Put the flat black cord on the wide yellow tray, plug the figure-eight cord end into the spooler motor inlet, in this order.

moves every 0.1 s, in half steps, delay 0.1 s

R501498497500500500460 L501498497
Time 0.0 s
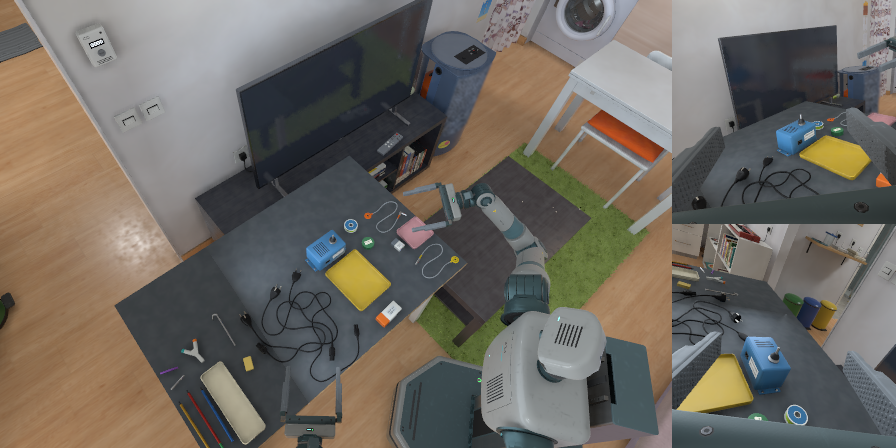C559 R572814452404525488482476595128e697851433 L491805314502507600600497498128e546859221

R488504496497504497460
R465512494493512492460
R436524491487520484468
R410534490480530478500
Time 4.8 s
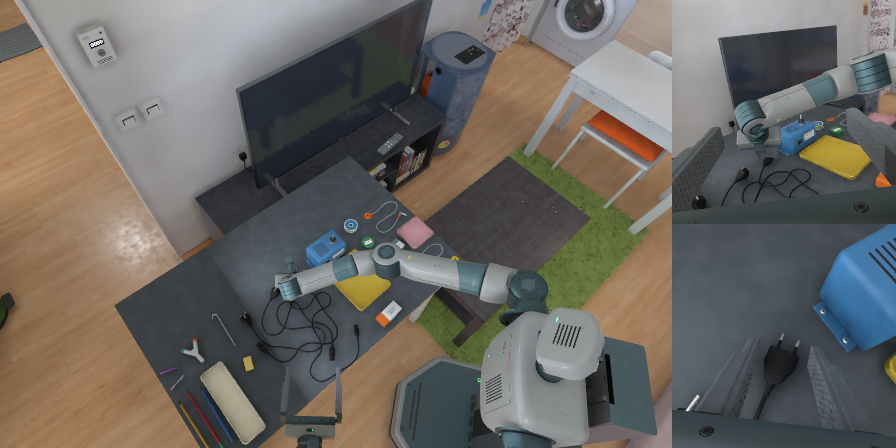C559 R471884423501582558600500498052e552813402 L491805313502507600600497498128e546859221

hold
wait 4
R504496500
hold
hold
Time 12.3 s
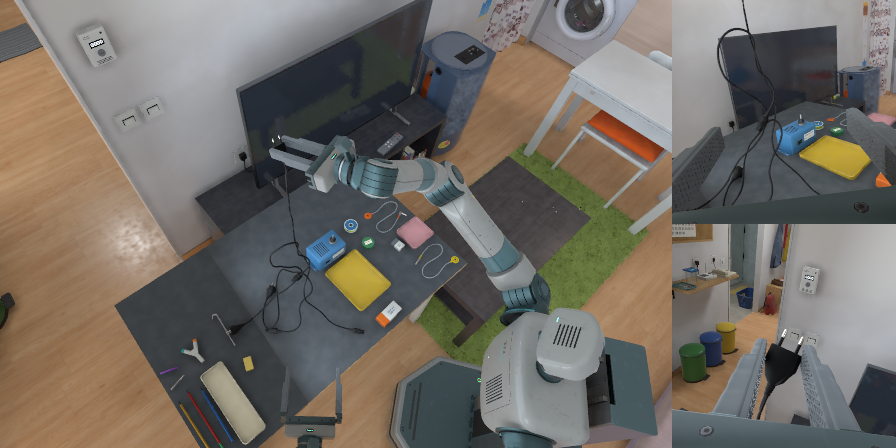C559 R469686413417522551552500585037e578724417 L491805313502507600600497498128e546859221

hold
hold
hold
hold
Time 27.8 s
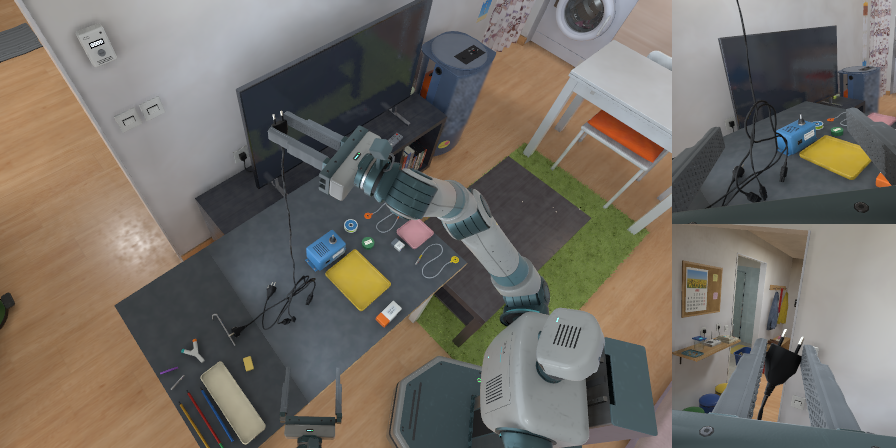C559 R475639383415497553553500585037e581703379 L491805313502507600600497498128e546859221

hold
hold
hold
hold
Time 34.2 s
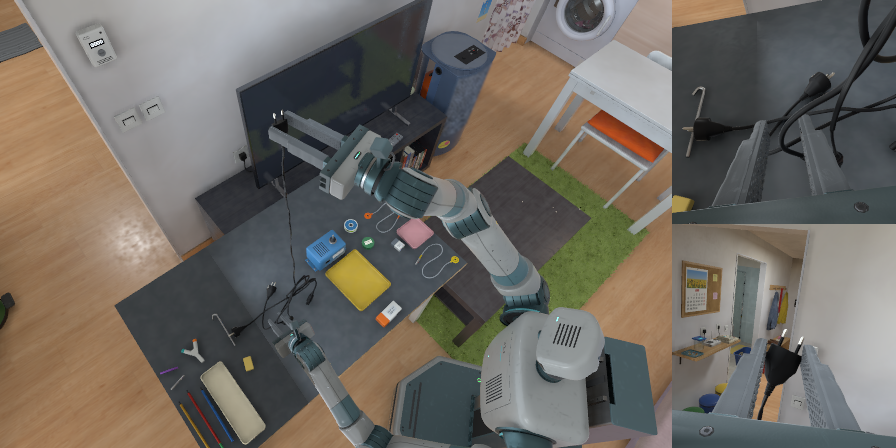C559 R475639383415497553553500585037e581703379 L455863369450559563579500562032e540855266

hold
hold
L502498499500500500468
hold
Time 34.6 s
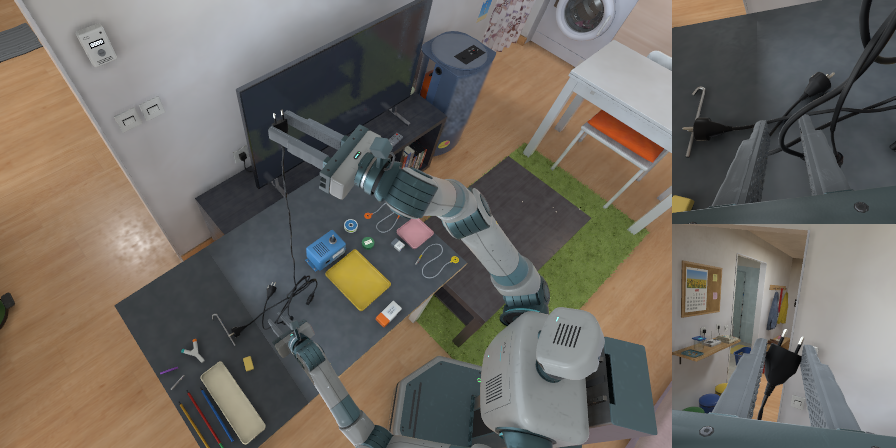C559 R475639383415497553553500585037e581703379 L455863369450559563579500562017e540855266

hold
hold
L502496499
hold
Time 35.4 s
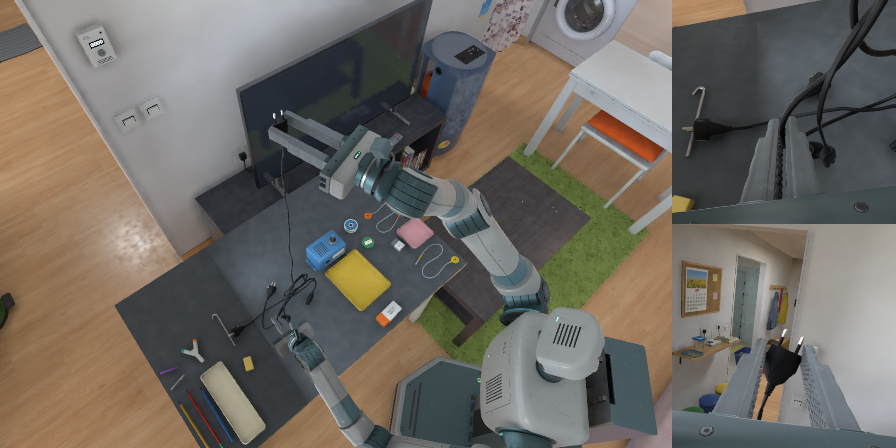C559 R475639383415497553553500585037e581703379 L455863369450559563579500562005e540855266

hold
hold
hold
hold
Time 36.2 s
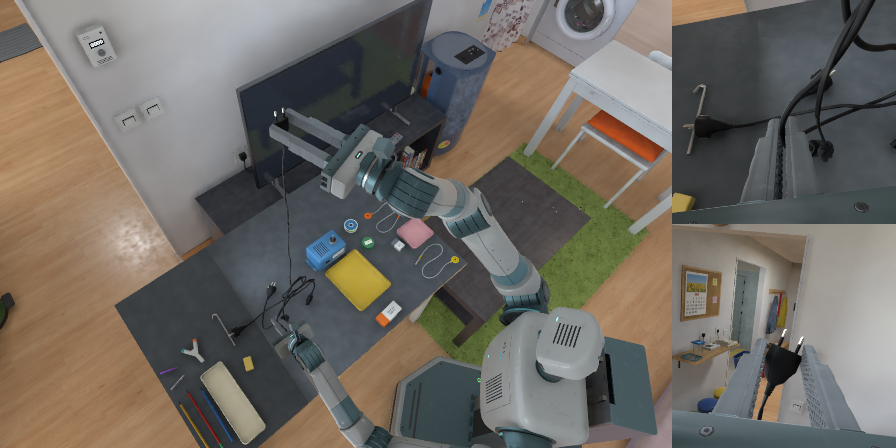C559 R476636383415494552553500585037e581703379 L454864367450559563579500562005e540855266

R528434484512500519500 L502528473
R528434484511500522500e514488492 L502528473
R528434484511500522500e519484488 L500528474
R528434484513500521500e517486489 L500528472
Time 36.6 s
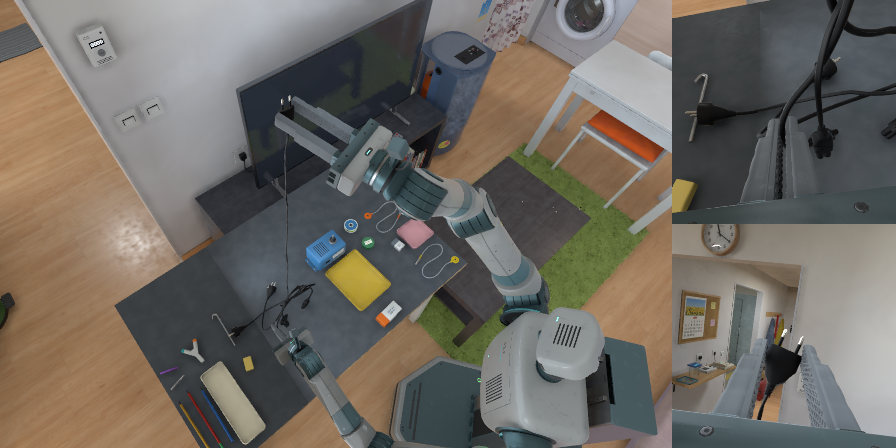C559 R479627381416483552553500585037e583701378 L454869364450559564579500562005e542858262

R530434484512500519500e514488486 L500528472
R530436484512500519500 L502528471
R528438484512500519500 L502526471
R526442485509500518500e513488484 L502528471
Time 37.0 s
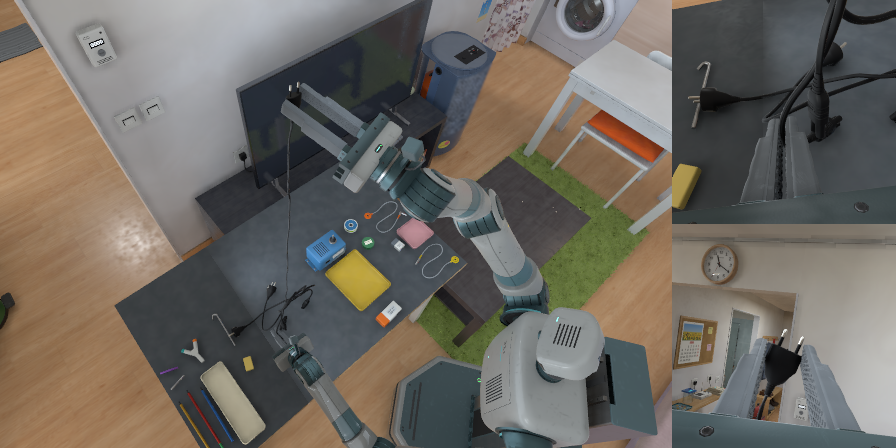C559 R483617378419471551553500585037e586698376 L454873359450559563579500562005e543860258

R520458490508500514500e511490485 L500528474
R515474494e506494489 L501526476
Re500500494 L502518482
hold
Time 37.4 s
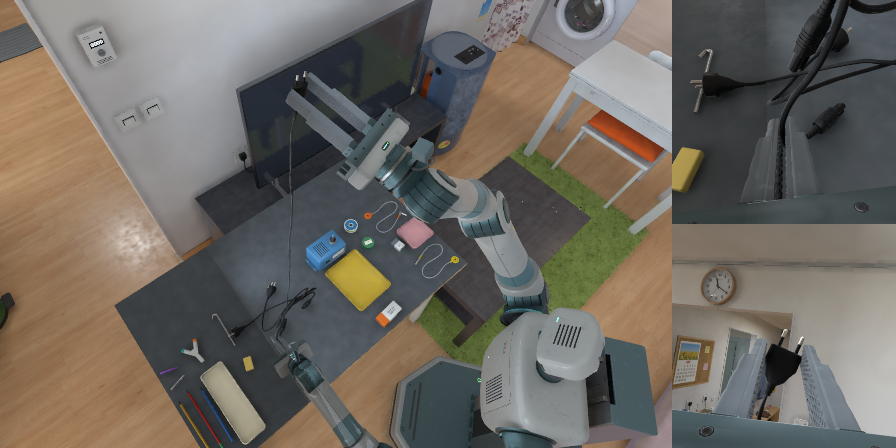C559 R485611376421464549553500585037e589697375 L454877356450559564579500562005e545862255

hold
hold
L502498499
hold
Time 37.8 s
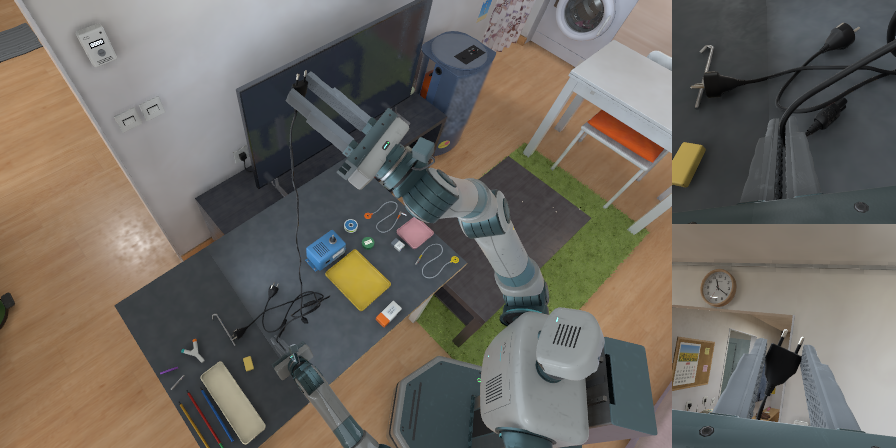C559 R485611377421463549553500585037e589697375 L454878355450559564579500562005e545863254

hold
hold
hold
hold
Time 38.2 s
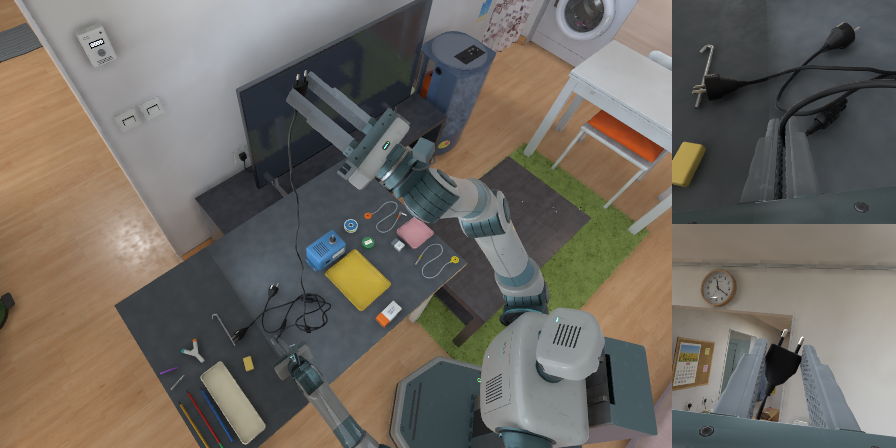C559 R485611377421463549553500585037e589697375 L454879355450559563579500562005e545863254

hold
hold
hold
hold
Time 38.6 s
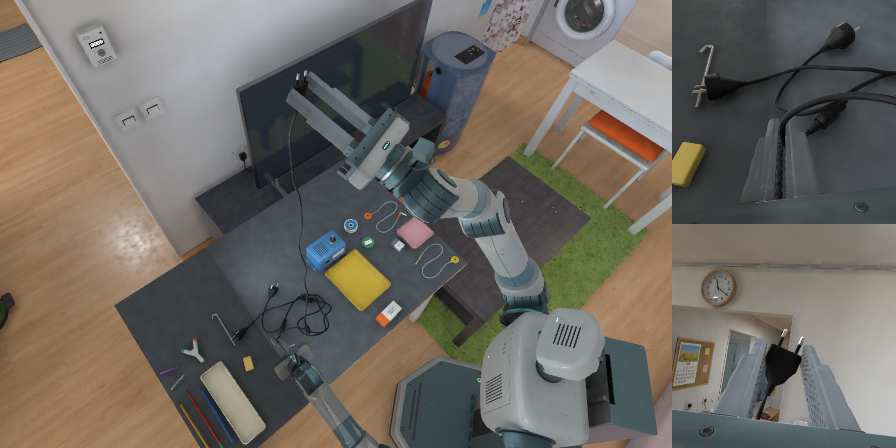C559 R485611377421463549553500585037e589697375 L454878355450559563579500562005e545863254

hold
hold
hold
hold
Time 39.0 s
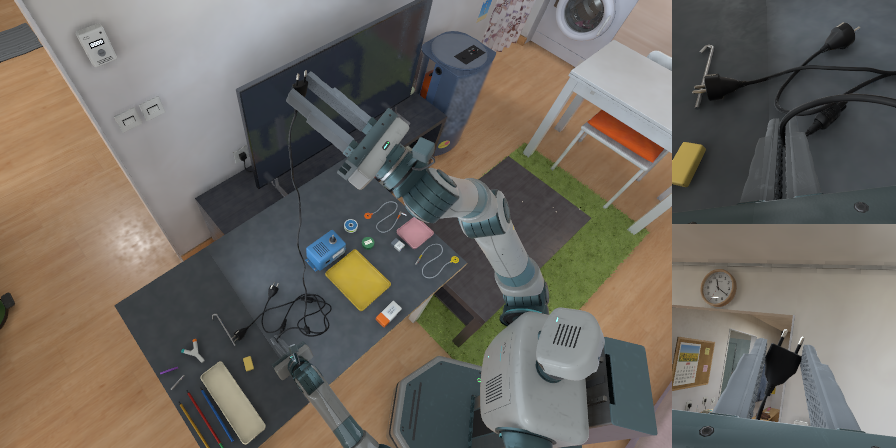C559 R485611377421463549553500585037e589697375 L454878355450559563579500562005e545863254

hold
hold
hold
hold
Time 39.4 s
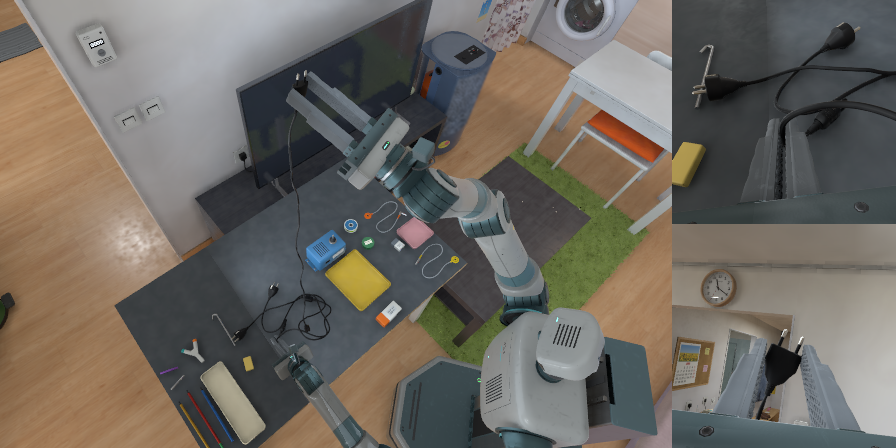C559 R485611377421463549553500585037e589697375 L454878355450559563579500562005e545863254

hold
hold
hold
hold
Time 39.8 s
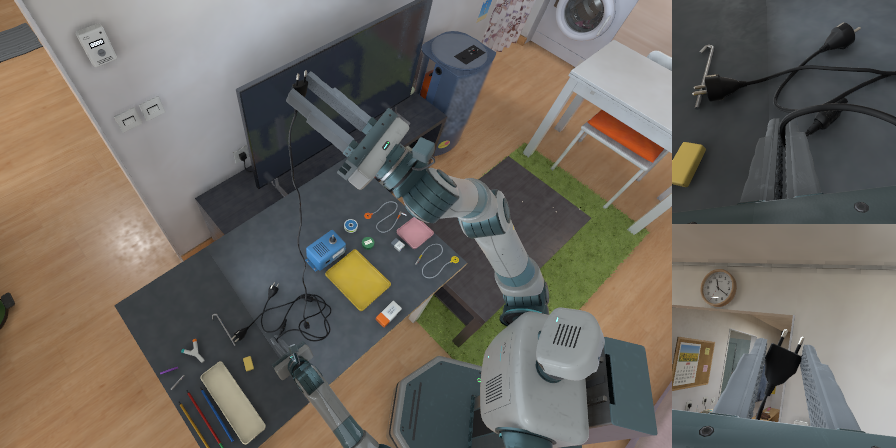C559 R485611377421463549553500585037e589697375 L454878355450559563579500562005e545863254

hold
hold
hold
hold
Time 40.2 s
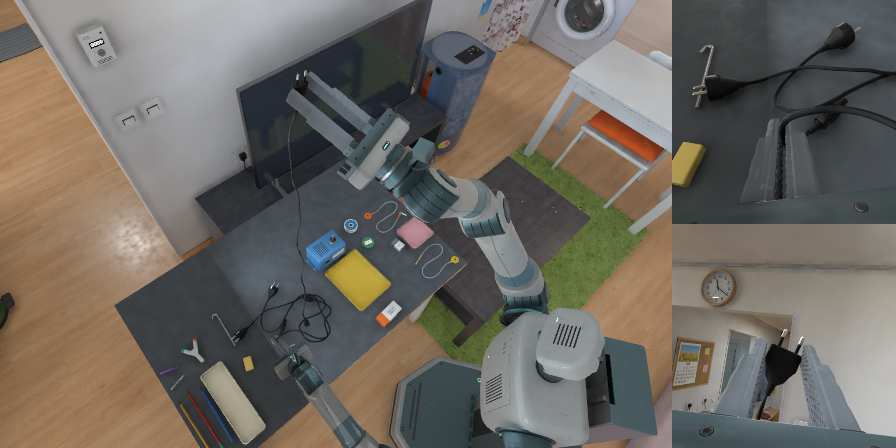C559 R485611377421463549553500585037e589697375 L454878355450559563579500562005e545863254

hold
hold
hold
hold
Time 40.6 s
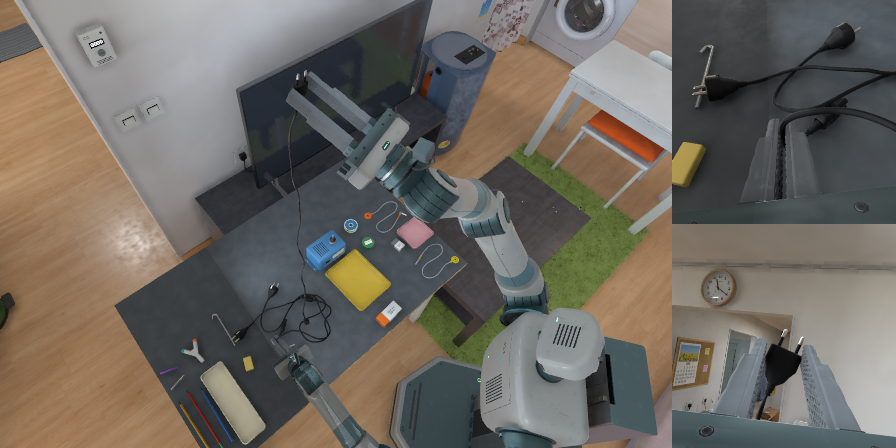C559 R485611377421463549553500585037e589697375 L454878355450559563579500562005e545863254

hold
hold
hold
hold
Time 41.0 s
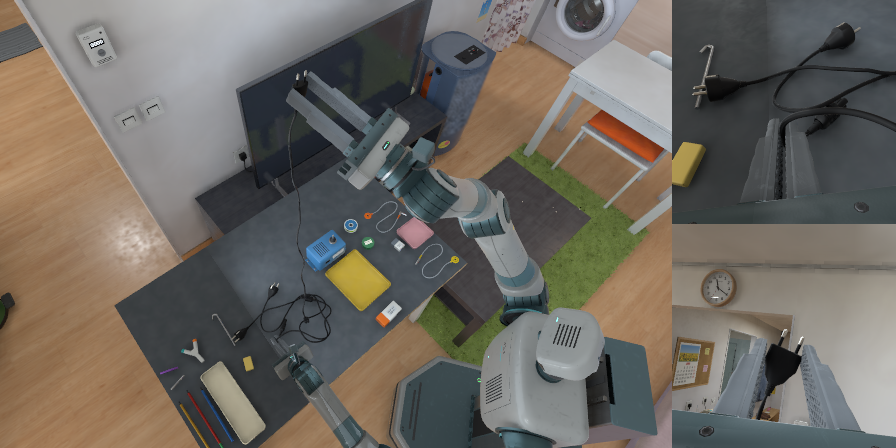C559 R485611377421463549553500585037e589697375 L454878355450559563579500562005e545863254

hold
hold
hold
hold
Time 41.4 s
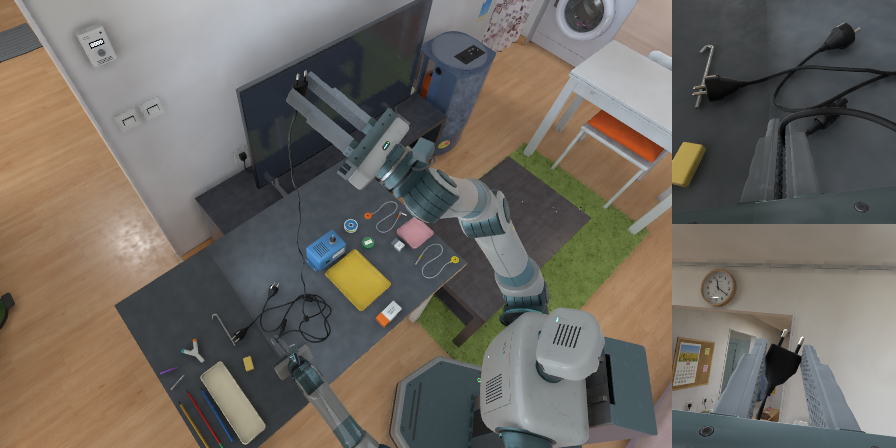C559 R485611377421463549553500585037e589697375 L454878355450559563579500562005e545863254

hold
hold
hold
hold
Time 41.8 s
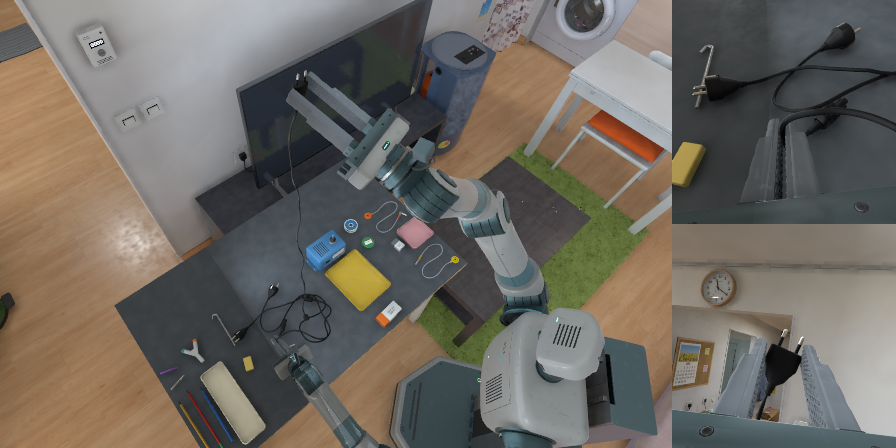C559 R485611377421463549553500585037e589697375 L454878355450559563579500562005e545863254

hold
hold
hold
hold
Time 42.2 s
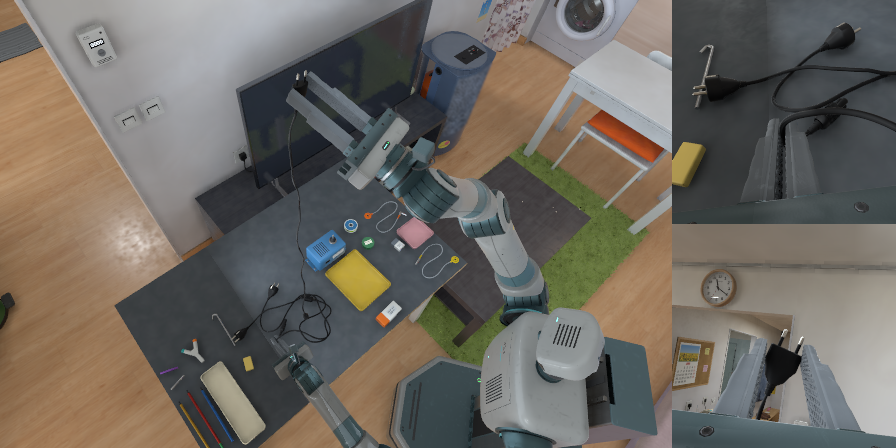C559 R485611377421463549553500585037e589697375 L454878355450559563579500562005e545863254

hold
hold
hold
hold
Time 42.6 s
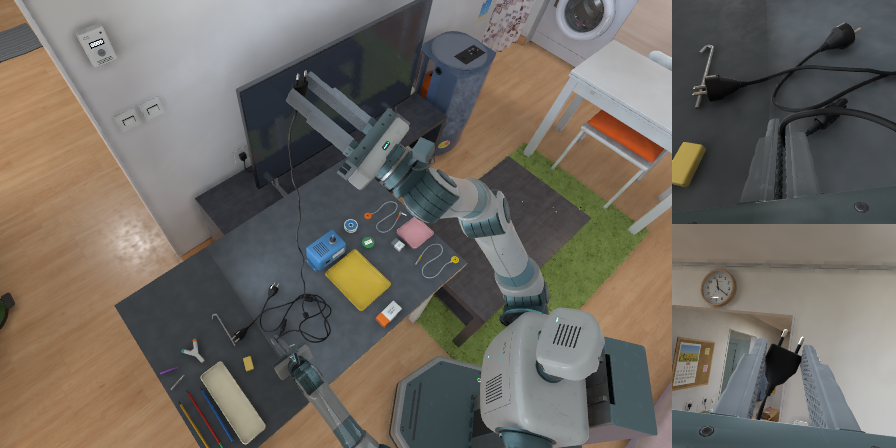C559 R485611377421463549553500585037e589697375 L454878355450559563579500562005e545863254

hold
hold
hold
hold
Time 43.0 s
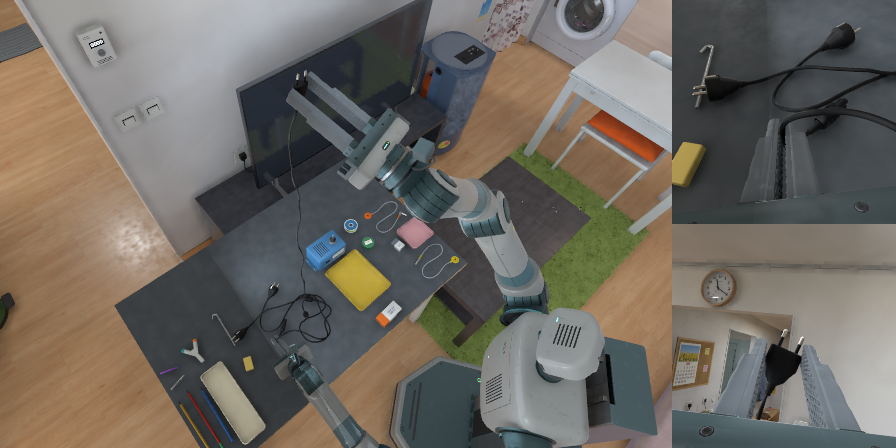C559 R485611377421463549553500585037e589697375 L454878355450559563579500562005e545863254

hold
hold
hold
hold
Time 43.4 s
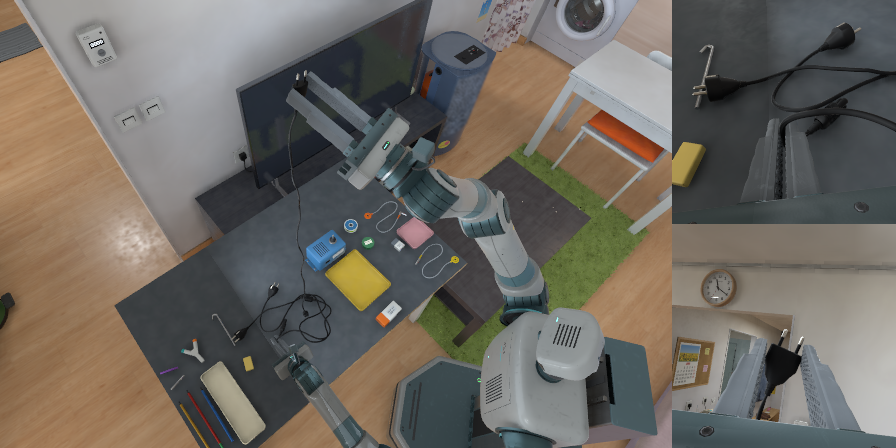C559 R485611377421463549553500585037e589697375 L454878355450559563579500562005e545863254

hold
hold
hold
hold
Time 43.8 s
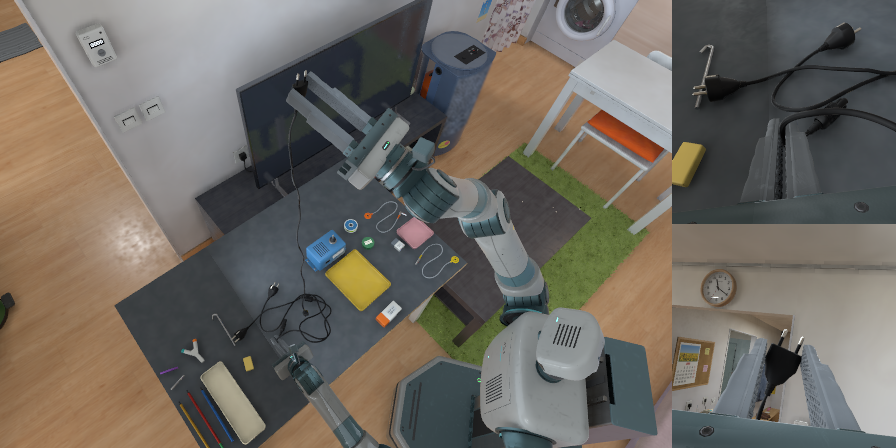C559 R485611377421463549553500585037e589697375 L454878355450559563579500562005e545863254

hold
hold
hold
hold
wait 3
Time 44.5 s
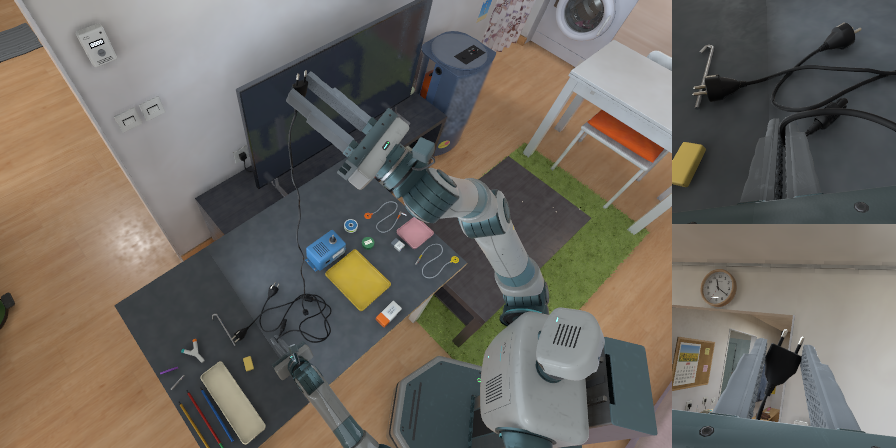C559 R485611377421463549553500585037e589697375 L454878355450559563579500562005e545863254

hold
hold
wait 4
L502498499500500500535
hold
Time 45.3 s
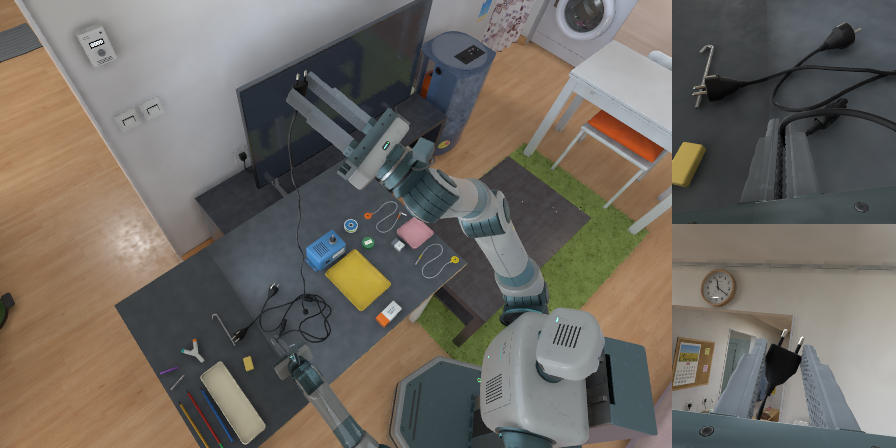C559 R485611377421463549553500585037e589697375 L454878355450559563579500562005e545863254

hold
hold
hold
hold
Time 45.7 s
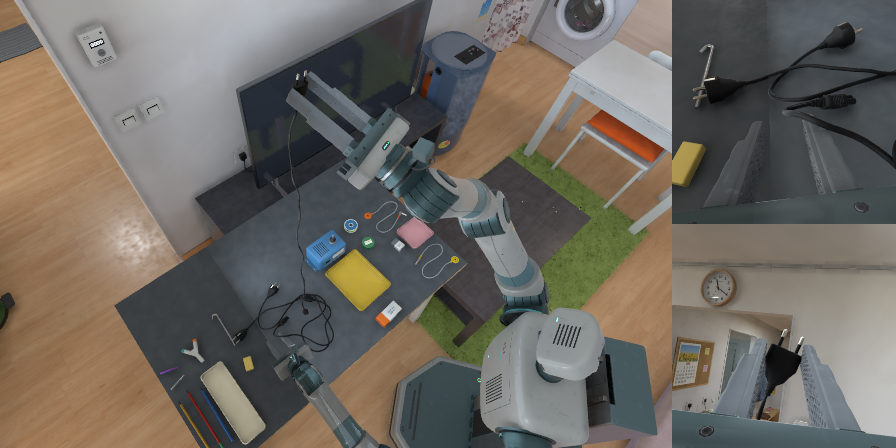C559 R485611377421463549553500585037e589697375 L454879355450559564579500562040e545863254

hold
hold
hold
R510504520499500496500 L513480489
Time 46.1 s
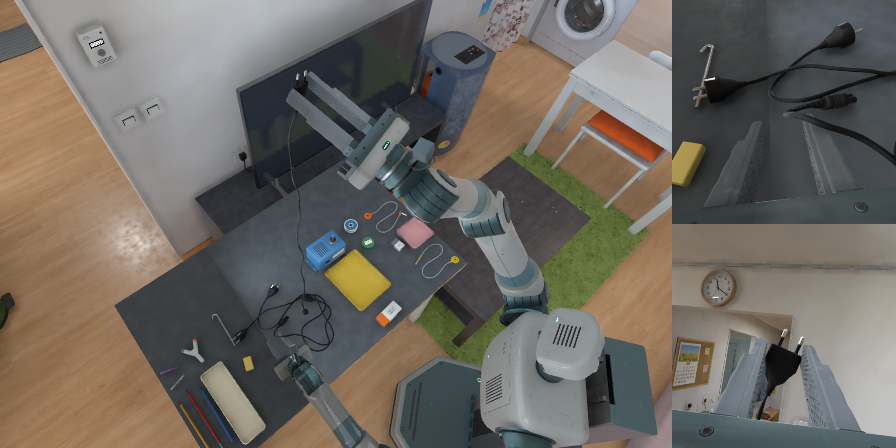C559 R485611377421463549553500585037e589697375 L454879355450559563579500562040e545863254

R518512540495500493500 L523464476
R524518561494500490500 L535446463e505504470
R531524574490498487500 L543434457e505504464
R531526578492498486500 L553428455502506499500e504502455
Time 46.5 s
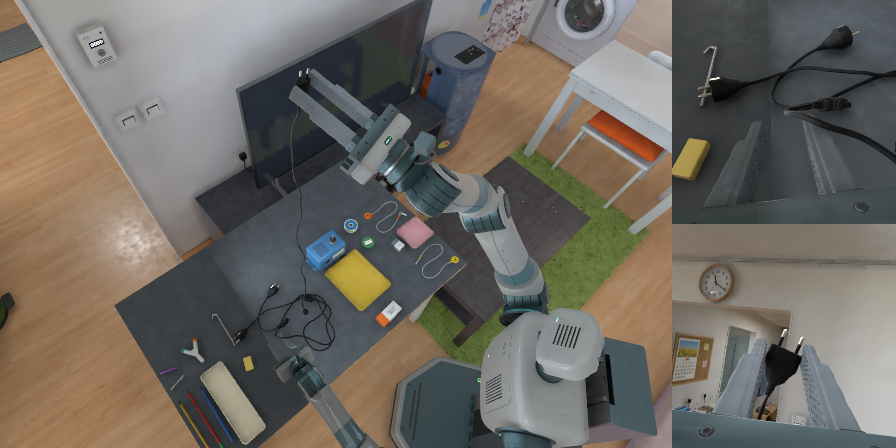C559 R487613382420467550553500585037e591696382 L457874351450559563579500562040e546864250

R532528580490500487500 L564424460503514501500
R529528579492500486500 L585418464504526500500
R528528577492500486500 L602410470507538502500
R530526576492500486500 L619404474507546502500
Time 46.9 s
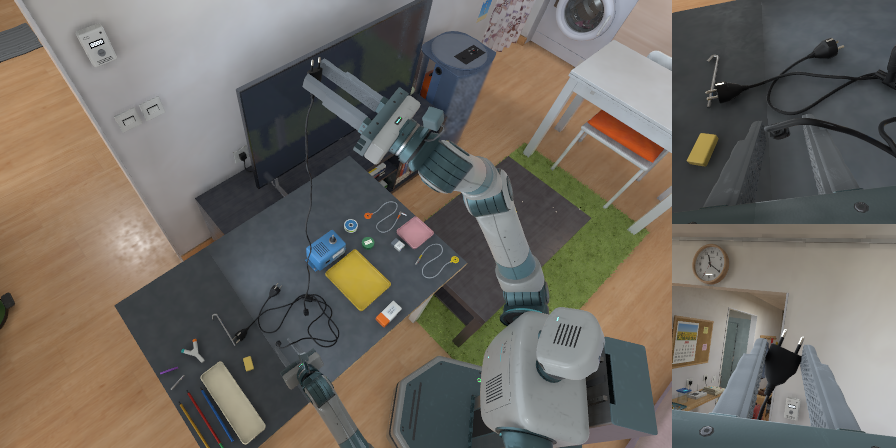C559 R491617393418474551553500585037e594696391 L465864345453558566582500558040e546864243

R531526578492500486500 L629402477510550503500
R531526578490500487500 L631402478510552503500
R531528578490500487500 L633402477510554503500
R531526578490500487500 L633400477510554503500e485470452
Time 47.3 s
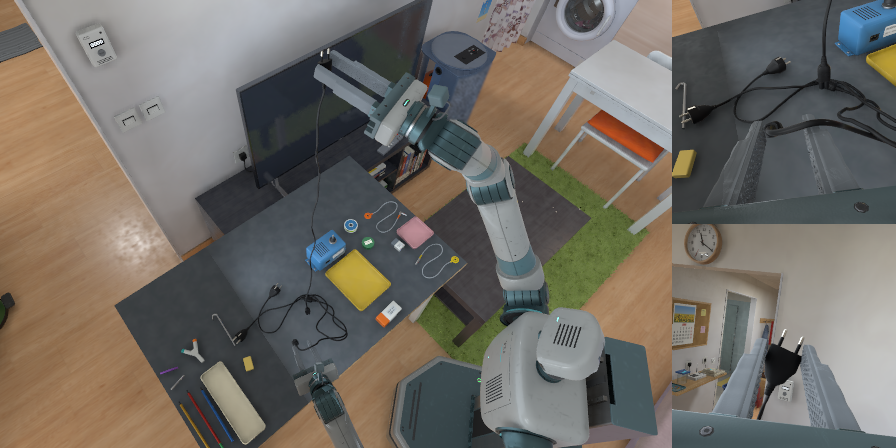C559 R496622406416483552553500585037e599698401 L485848341471554579594499535040e544860230

R531528578492500486500 L635400477509554501500e483470462
R531526578492500486500 L632402475509554501500
R533526577492500486500 L626406476509550501500
R531524572490500487500 L608420479509544501500
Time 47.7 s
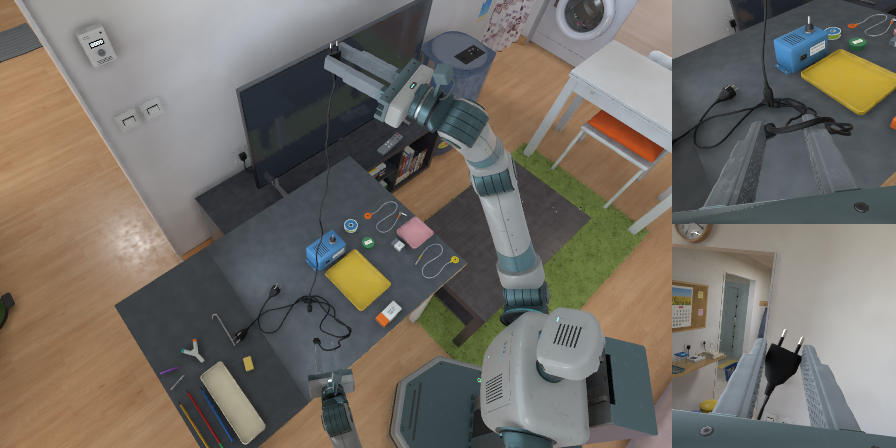C559 R500626418415492552552500585037e602699409 L504834337493550586600499508040e542855224

R527522562493500488500 L586436483507534502500
R520514544494500491500 L556458489504524500500
R512508525
L514490497
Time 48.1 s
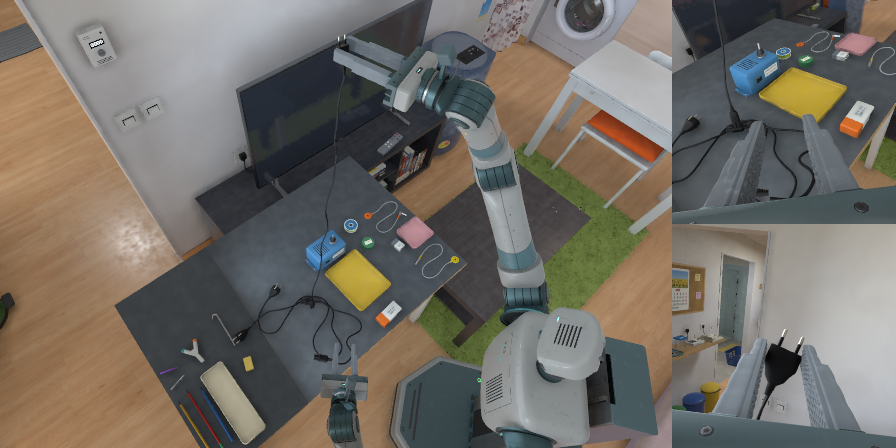C559 R504629427415499552552500585037e604700412 L516825334508547588600500491040e540852222

hold
hold
hold
hold
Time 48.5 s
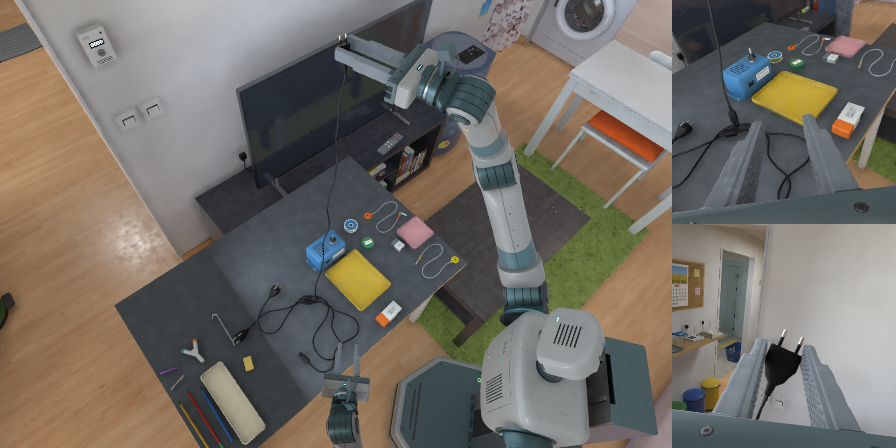C559 R504630428415499552552500585037e604700412 L517824334510547588599500489040e539852222

hold
R503498497
hold
hold
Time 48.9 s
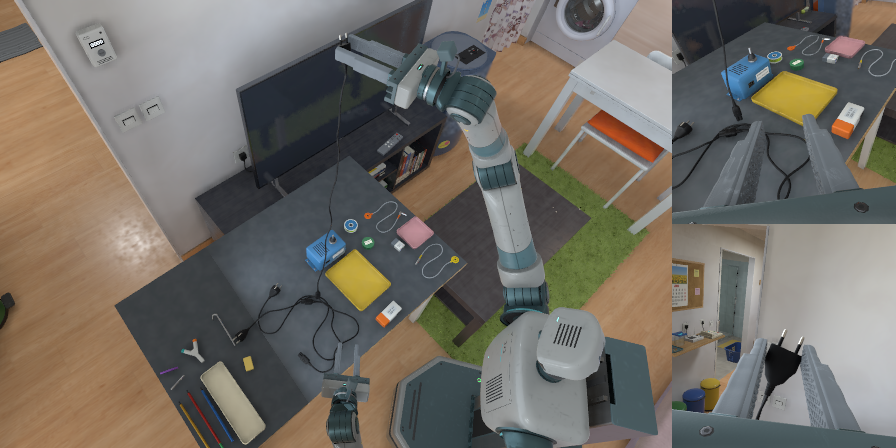C559 R504630428415499552552500585037e604700412 L517824334510547588599500489040e539852222

R503498497
hold
hold
hold
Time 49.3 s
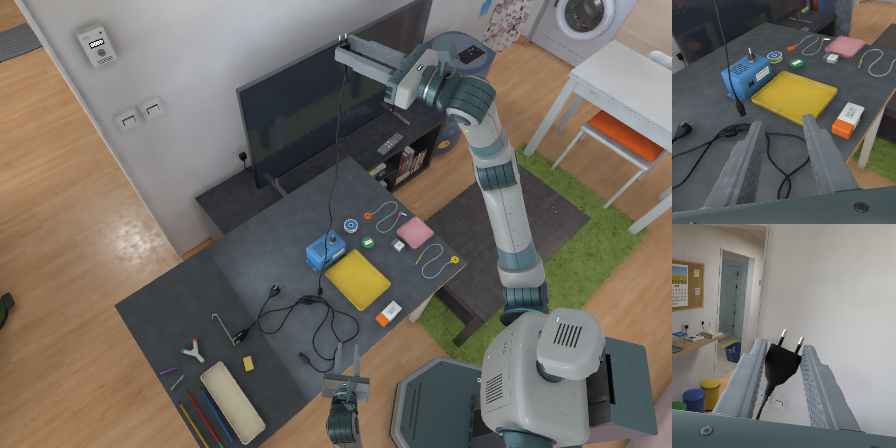C559 R504630427415499553553500585037e604700412 L517824334510547588599500489040e539852222

hold
hold
hold
hold
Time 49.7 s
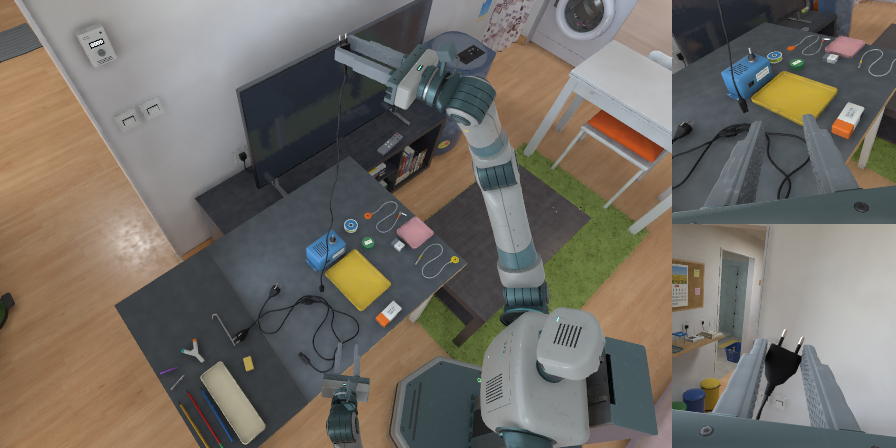C559 R504630427415499552552500585037e604700412 L517824334510547588599500489040e539852222

hold
hold
hold
hold
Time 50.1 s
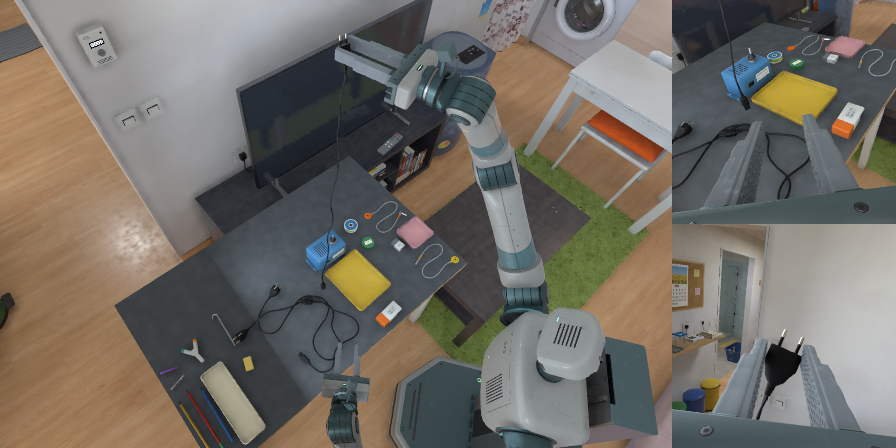C559 R504630427415499552552500585037e604700412 L517824334510547588599500489040e539852222

hold
hold
hold
hold
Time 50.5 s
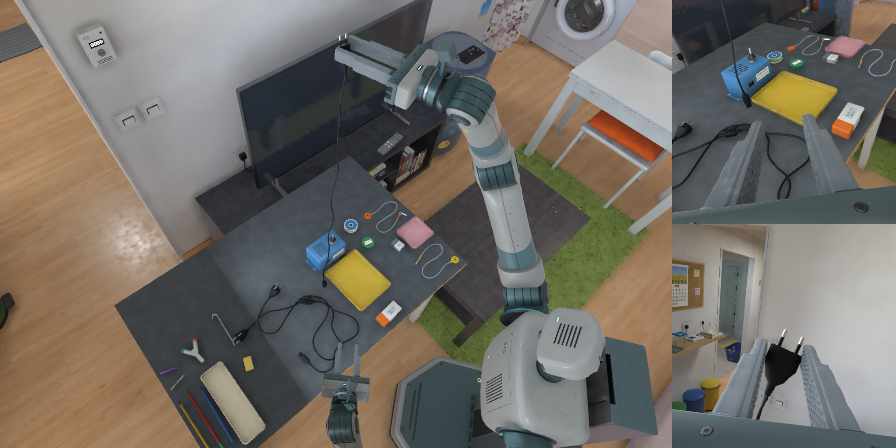C559 R504630427415499552552500585037e604700412 L517824334510547588599500489040e539852222

hold
hold
hold
hold
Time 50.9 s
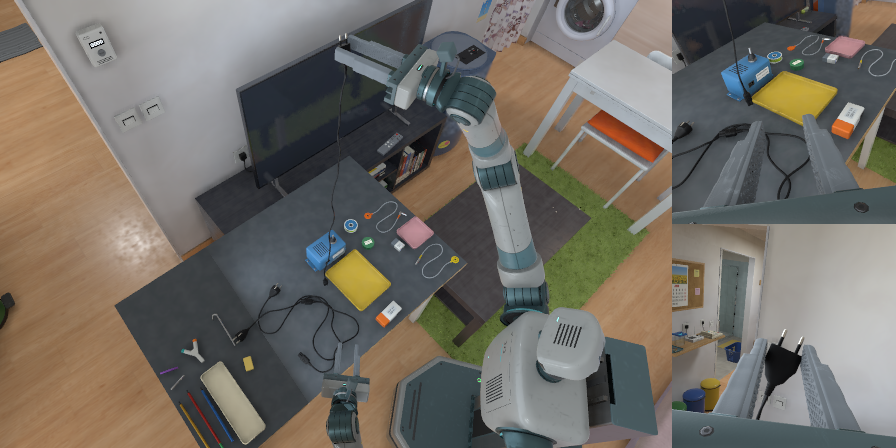C559 R504630427415499552552500585037e604700412 L517824334510547588599500489040e539852222

hold
hold
hold
hold
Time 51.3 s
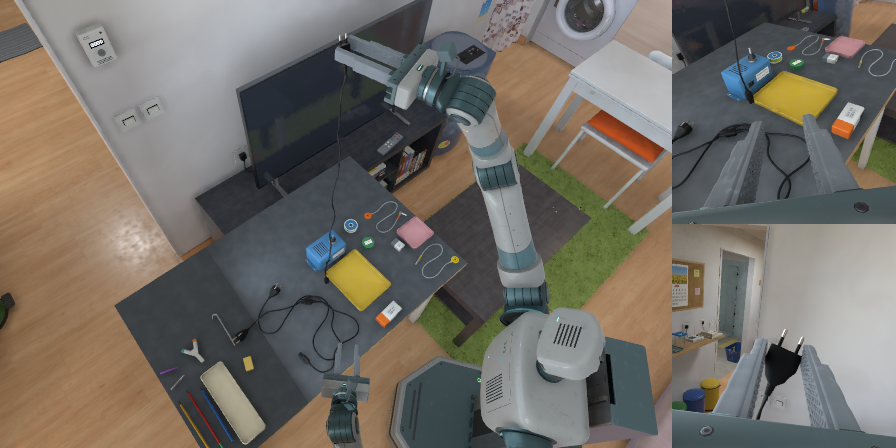C559 R504630427415499552552500585037e604700412 L517824334510547588599500489040e539852222

hold
hold
hold
hold
